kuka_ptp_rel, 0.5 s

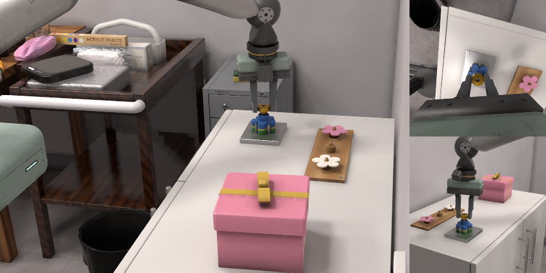R joints -65 67 -44 60 -133 -67 -84, 511 501 73, -2 7 -100, 95 31 1, 29. Torso joints 531. Camera 778 -790 578, -28 87 -40, 96 28 -5

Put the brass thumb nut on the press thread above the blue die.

PTP_REL {A1 -0.81, A2 1.84, A3 -2.84, A4 -1.13, A5 2.25, A6 -1.46, A7 18.02}
GRIP(16.5)
